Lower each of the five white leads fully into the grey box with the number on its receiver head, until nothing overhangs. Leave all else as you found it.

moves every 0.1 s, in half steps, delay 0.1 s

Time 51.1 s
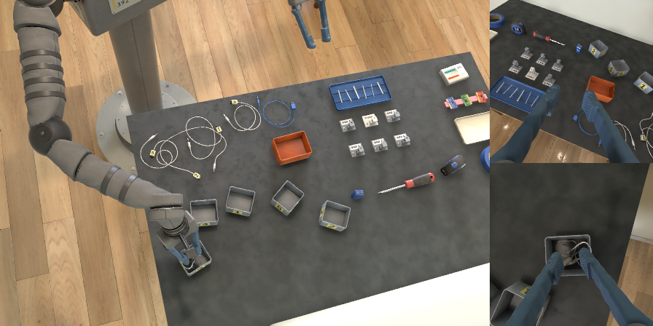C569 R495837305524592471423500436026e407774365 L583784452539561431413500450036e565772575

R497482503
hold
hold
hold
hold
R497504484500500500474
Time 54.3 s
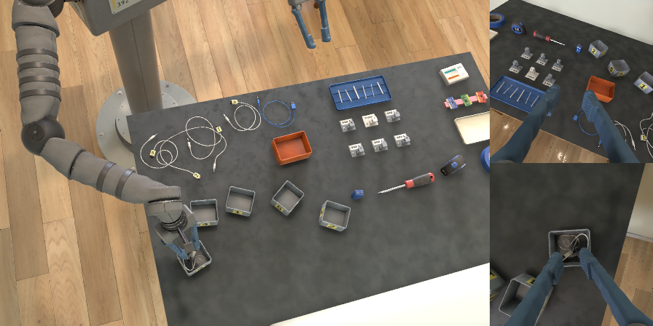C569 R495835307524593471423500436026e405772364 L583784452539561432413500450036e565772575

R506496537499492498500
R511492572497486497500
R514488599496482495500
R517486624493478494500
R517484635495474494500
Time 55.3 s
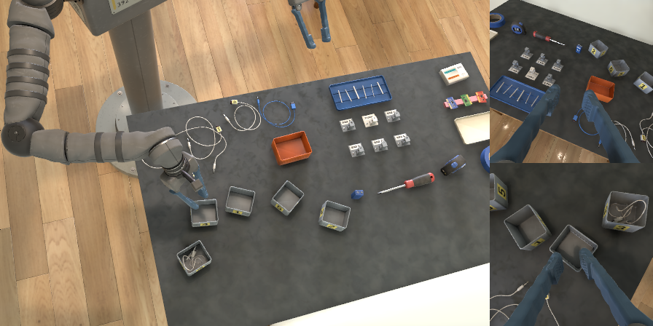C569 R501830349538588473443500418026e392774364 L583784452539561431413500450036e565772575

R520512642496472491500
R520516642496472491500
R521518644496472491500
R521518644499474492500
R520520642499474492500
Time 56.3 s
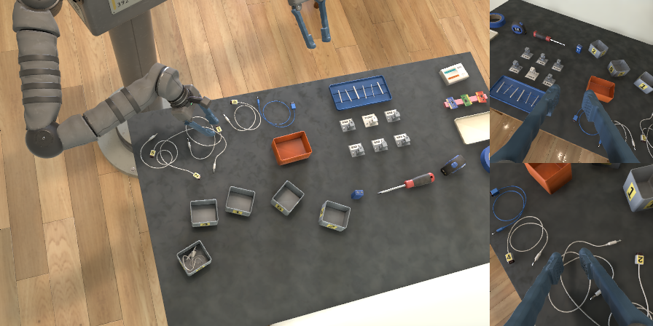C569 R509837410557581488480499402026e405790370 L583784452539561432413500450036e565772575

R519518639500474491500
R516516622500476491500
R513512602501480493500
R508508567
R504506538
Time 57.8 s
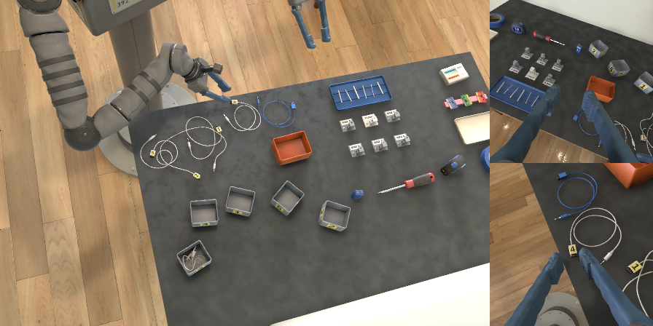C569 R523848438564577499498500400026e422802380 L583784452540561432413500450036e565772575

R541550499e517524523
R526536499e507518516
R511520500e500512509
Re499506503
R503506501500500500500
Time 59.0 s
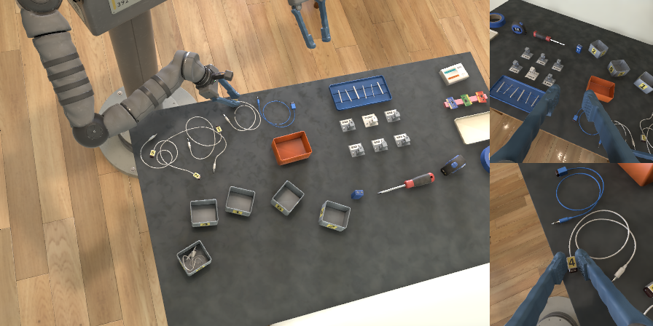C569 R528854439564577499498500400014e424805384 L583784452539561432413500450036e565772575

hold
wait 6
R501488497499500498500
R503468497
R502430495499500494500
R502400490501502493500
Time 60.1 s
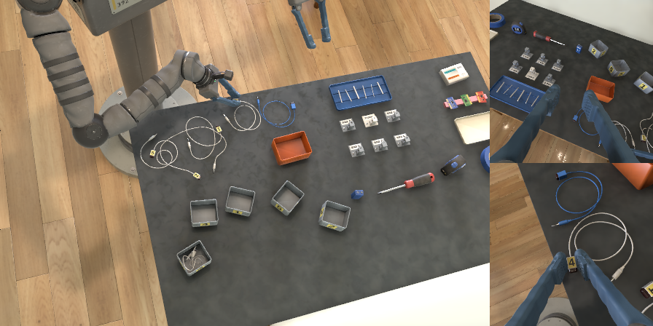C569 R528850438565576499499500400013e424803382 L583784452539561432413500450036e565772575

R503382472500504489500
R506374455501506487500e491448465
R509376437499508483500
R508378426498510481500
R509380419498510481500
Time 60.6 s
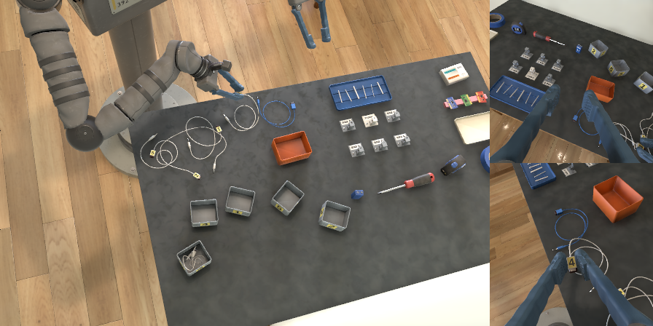C569 R530825429572569496494500400013e422792375 L583784452539561431413500450036e565772575

R509380417499510478500
R510380416499512478500 L499500498
R510382416497512479500e466454474 L495502494500502500500
R509390423496510482500 L483504481502506499500
R508400430497510484500 L469508470503510501500e518440492
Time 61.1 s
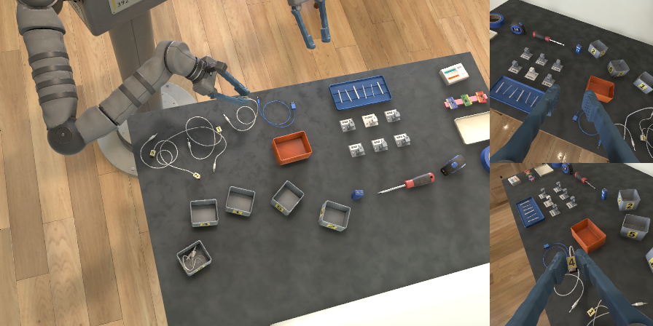C569 R531802413580559489487500401013e416782369 L583784451539561431413500451036e565772575

R506408436497508484500 L460510461501512502500e522466475
R506416440498508486500 L450512452501516502500e522530451
R507420442498508486500 L441514441501520502500
R507418442498508486500 L431516430500524500500
R507404438497508484500 L419518418502528499500
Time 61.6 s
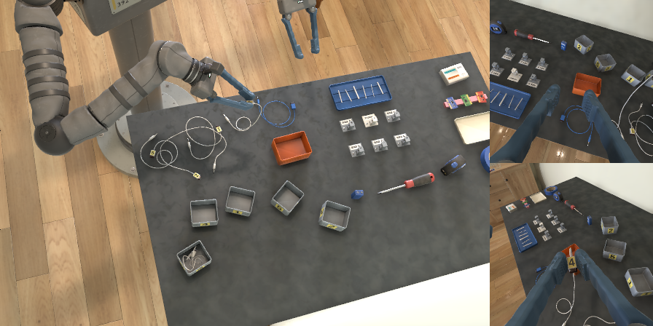C569 R533782398586549483480500402013e410773365 L572787440530562428408500462036e571775564

R506388436496510482500 L406520409502532499500
R506374445494510483500 L397522399503534501500e510586362
R504368461495510485500 L397524398501534502500e501578361
R504360479495508485500 L397524398501534502500e491568364
R502360490496508486500 L398522401502534499500e486554372
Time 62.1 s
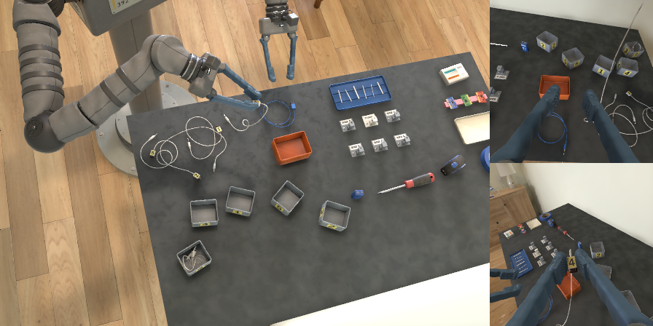C569 R534759388589539476474500403013e409764363 L553791422514563424402500482036e573789542

R499368498496506486500 L406520409502530499500e481544386
R500388500498506490500 L420518424500526500500e481534405
R501422502499504492500 L446512448501518502500e485524437
R500454500 L466508469500512500500e488514464
R499480498
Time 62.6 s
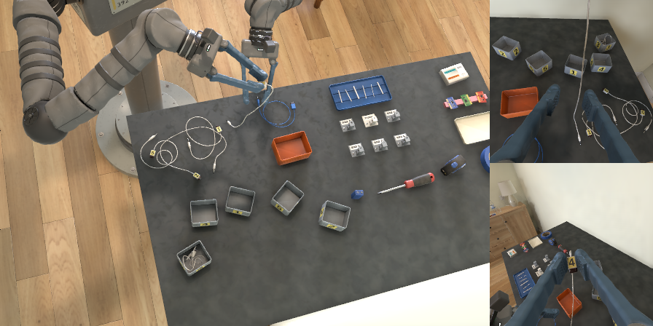C569 R534734388591531472470500405013e413750363 L536795405499565424400500502036e569799517

hold
R500498500 L499500498
hold
hold
hold
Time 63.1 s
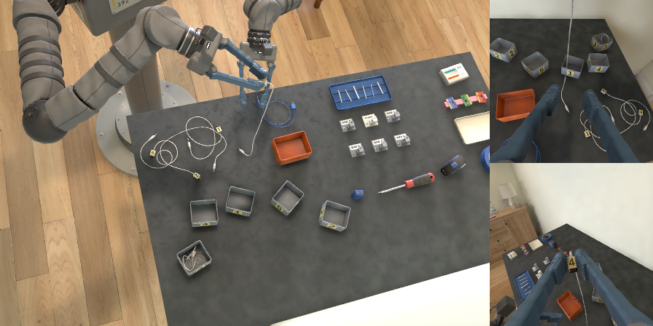C569 R534733388591531472470500405013e413749363 L535796405498564423400500503036e569799517

hold
hold
hold
hold
hold
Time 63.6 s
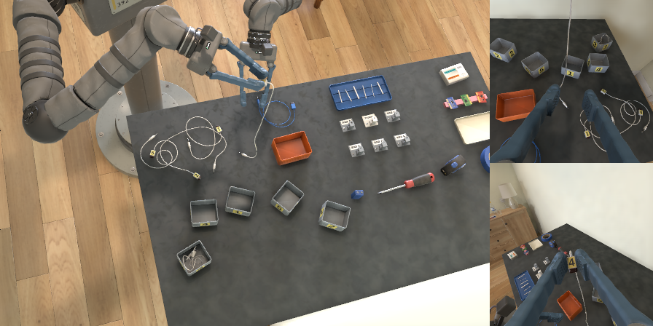C569 R534733388591531472470500405013e413749363 L535796405498564423400500503036e569799517

hold
hold
hold
hold
hold
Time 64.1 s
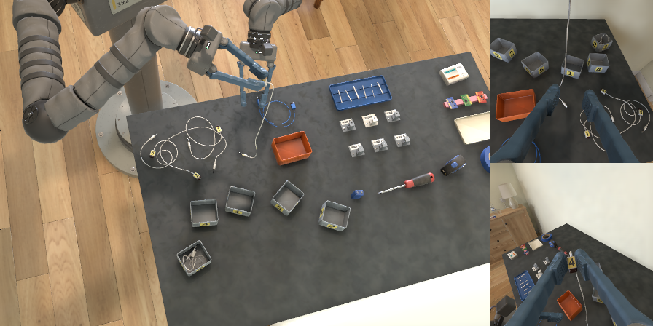C569 R534733388591531472470500405013e413749363 L535796405498564423400500503036e569799517

hold
L504506489
L509514476
L518526452
L523534435
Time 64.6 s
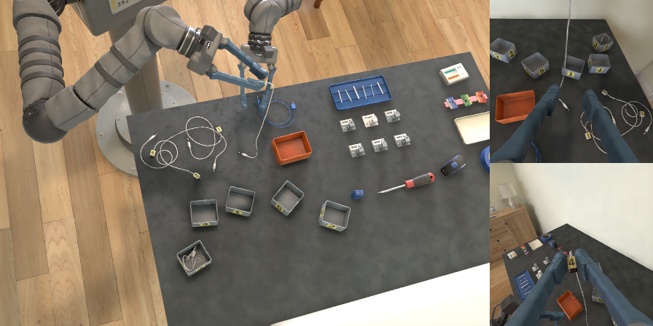C569 R534733388591531471470500405013e413749363 L536797401498564424400500503036e568800515

L525536419
L520532414e472522438
L512520424e474518442
L504512441
L501504464
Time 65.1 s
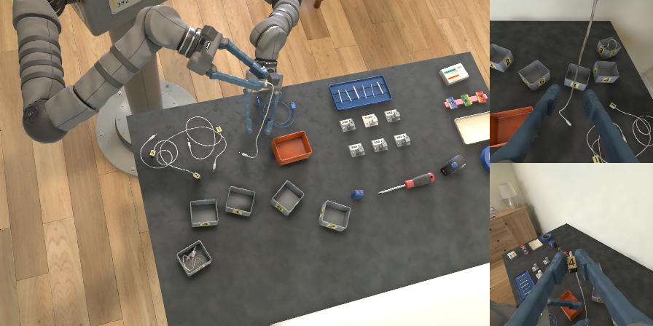C569 R534733388591531471470500405013e413749363 L540803385498565424400500503036e563804504

hold
hold
L500500500500500500464
hold
hold
hold
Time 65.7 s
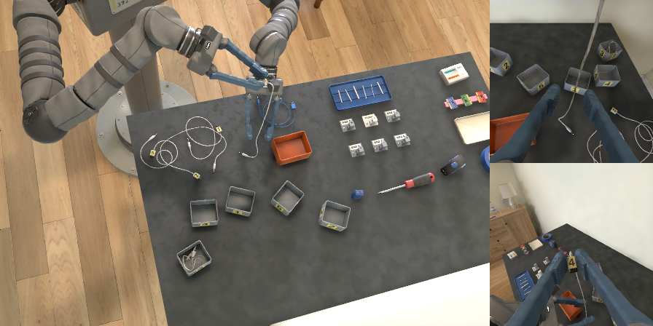C569 R534733388591531472470500405013e413749363 L540804383498565424400500503036e562804502

hold
hold
hold
hold
hold
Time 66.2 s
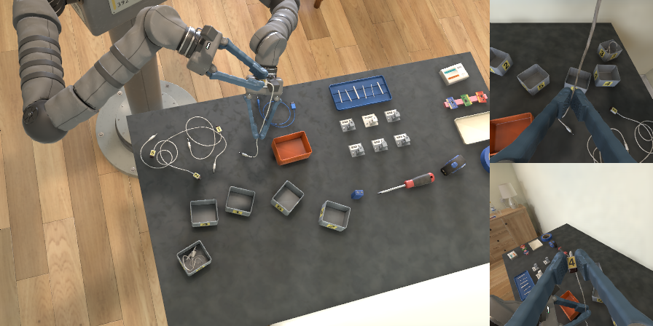C569 R534733388591531472470500405013e413749363 L540804383498565424400500503000e562804502

hold
hold
R501502497 L500496500
R504502489 L500492500498500501500
R511506466501496502500 L500476500496500500500
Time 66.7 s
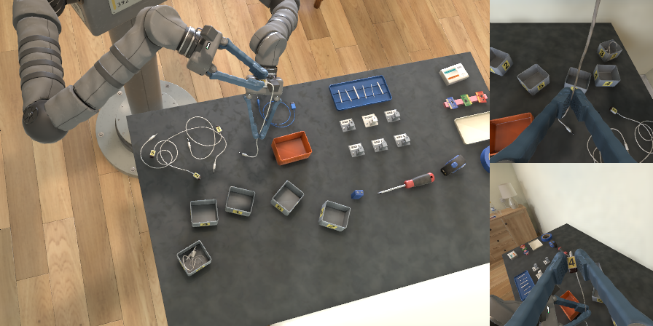C569 R534734388591531472470500405013e413750363 L540803383498565424400500503000e562804502

R519510441502494504500 L500458500494500501500
R529516408500490504500 L499434498491500500500
R534522386500488504500e486532498 L499418498491500500500e514470483
R536528376500488504500e490534498 L500406500489500500500e515466480
R534536375502488505500e496532500 L500404500489500500500e515464480
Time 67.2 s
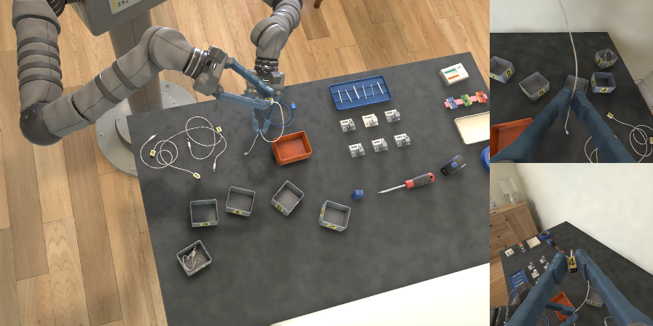C569 R539737372591534477476500403013e410754363 L540792383498560420400500503000e565799499

R524558388502486505500 L500402500487500501500e515460480
R513580402501486508500 L499402498487500501500e515458480
R501602420501486508500 L499402498487500501500e514458478
R494614439500486511500 L500402500489500500500e512456479
R491624467500488511500 L500406500489500500500
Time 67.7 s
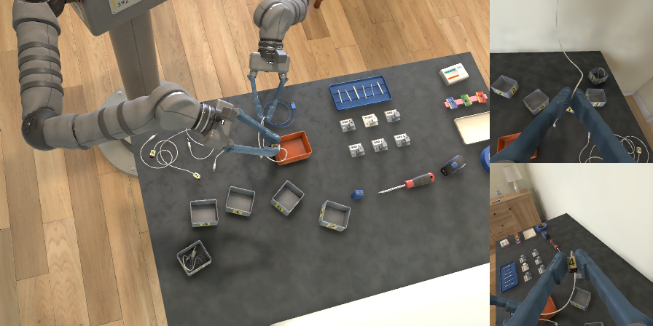C569 R543751350591540487486500401013e408763363 L540771383498553415400500502000e568790495

R490630498500492511500 L500410500489500500500
R493632527500496511500 L502426499489500500500
R494630549501500513500 L500444500
R496628563501500513500 L500468500496500500500
R500624572501500513500
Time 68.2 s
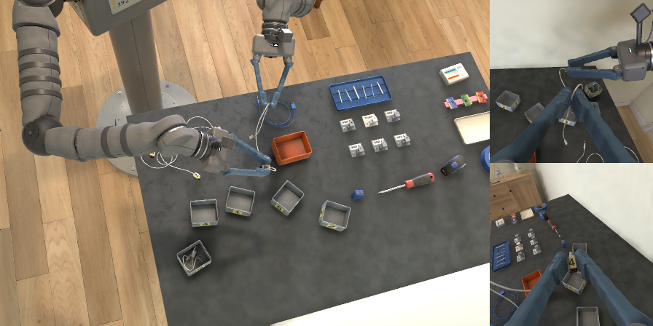C569 R542776351588546491490500400013e405772364 L540756383498548412400500502000e569784492

R503622580501498513500
R507618583502498510500
R506612581502500510500
R505602574501500508523
R505578559501500506500
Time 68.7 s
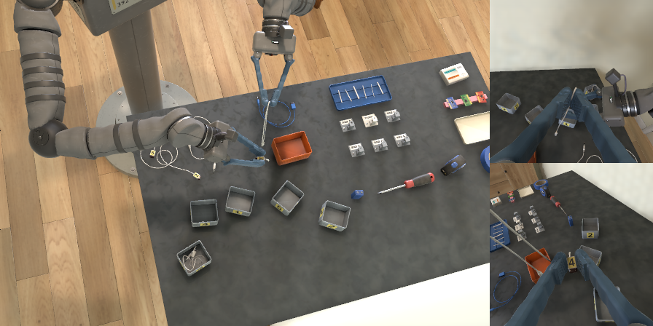C569 R542804369584554492491500400013e406786368 L540754383498547412400500502000e570783492

R503554540500500504500
R503528521
R500512509
R488500508
R473492512500500500514
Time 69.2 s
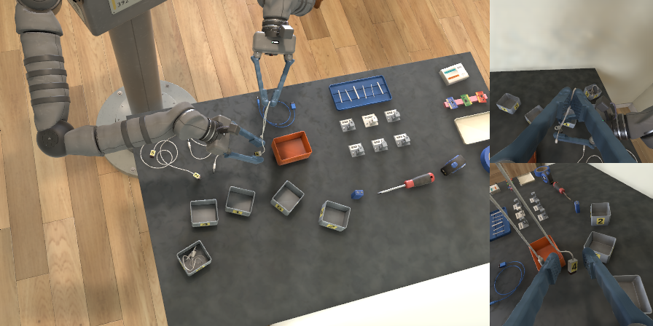C569 R543813376583556492490500400036e407790370 L540754383498547412400500502000e570783492

R449480523
R431464531e445490490
R429438537501500502500e450474485
R438414537500500504500e469454479
R459394532501500506500e494434476
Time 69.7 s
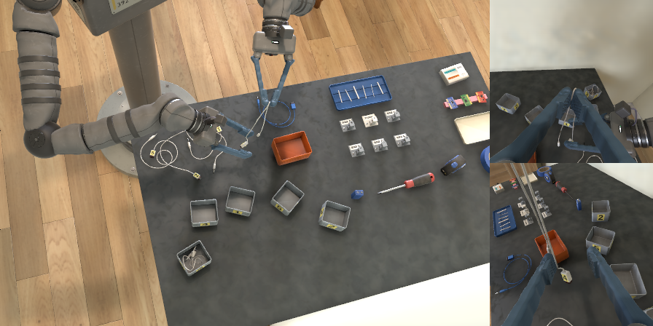C569 R531806381583556492490500400050e397786368 L540754383498547412400500502000e570783492

R477388526501498506500
R489404518
R494430511
R496460506502500504500
R499482503501500502500
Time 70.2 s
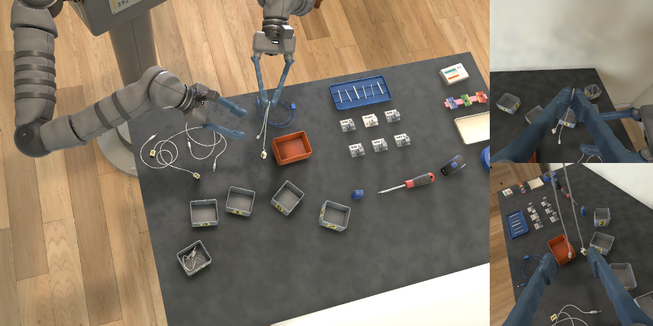C569 R527787386581558492491500400050e399775364 L540754383498547412400500502000e570783492

hold
hold
R500500500
hold
hold
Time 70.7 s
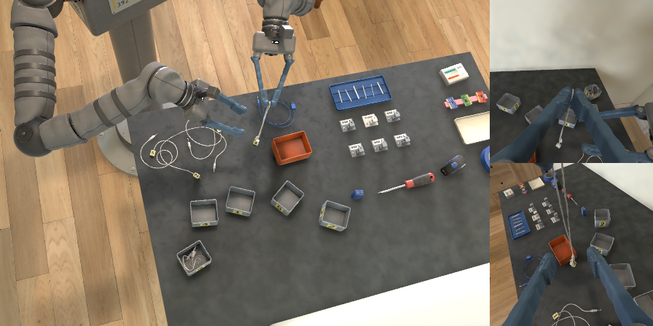C569 R527785386581559492491500400050e400773364 L540754383498547412400500502000e570783492

hold
hold
hold
hold
hold
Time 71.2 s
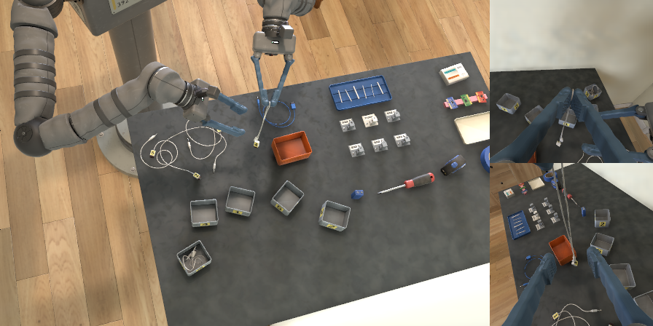C569 R527785386581559492491500400050e400773364 L540754383498547412400500502000e570783492

hold
hold
hold
hold
hold
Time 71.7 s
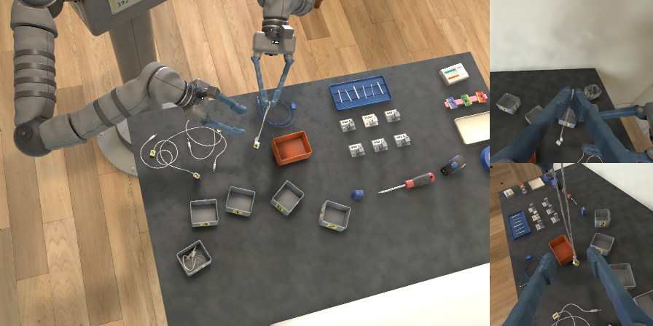C569 R527785386581559492491500400050e400773364 L540754383498547412400500502000e570783492

hold
hold
hold
hold
hold
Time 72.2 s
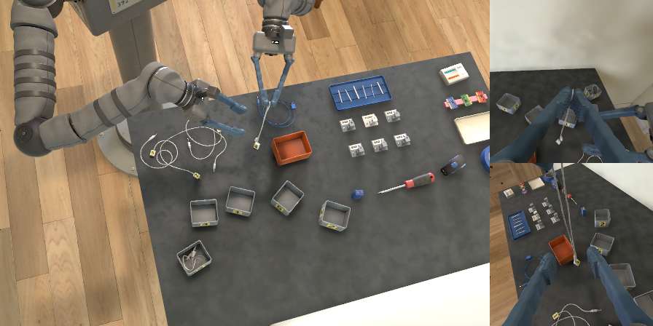C569 R527785386581559492491500400050e400773364 L540754383498547412400500502000e570783492

hold
hold
hold
R513502499501500502496
R527506497500500504500
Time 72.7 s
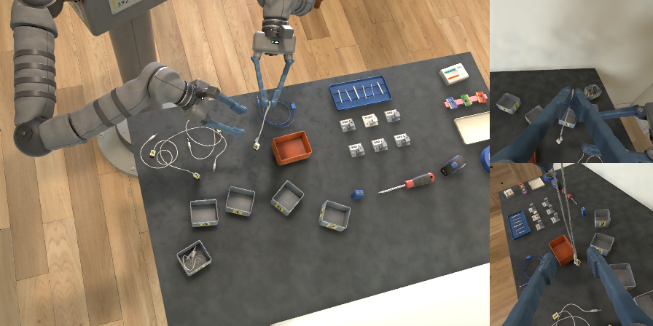C569 R527785386581559492491500400050e400773364 L540754383498547412400500502000e570783492

R553512496501500506500
R572518494500500509500
R574518493500500509500
R563516494500500509460
R540510495500500504460
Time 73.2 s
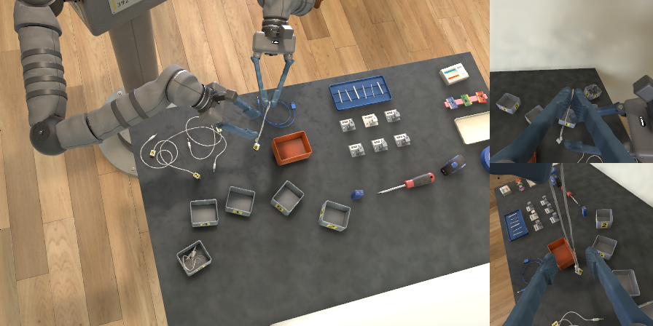C569 R539788385577563493491500400040e414772365 L540754383498547412400500502000e570783492

R521504497501500502470
hold
hold
R500500500 L502502499
R500500500499502498500 L506504499
